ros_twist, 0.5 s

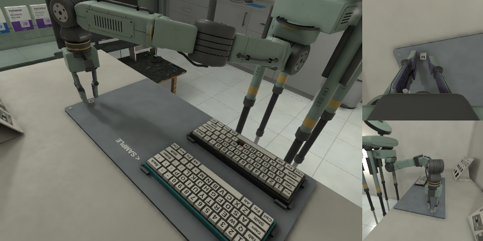R 796 -302 47, 0 0 -100, -100 4 0, 26. Camera 949 334 440, -51 -59 -62, -79 60 8

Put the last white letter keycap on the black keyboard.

twist: {linear: {x: -0.001, y: -0.001, z: -0.027}, angular: {x: 0.00, y: 0.00, z: 0.00}}
gripper: {position: 0.026}
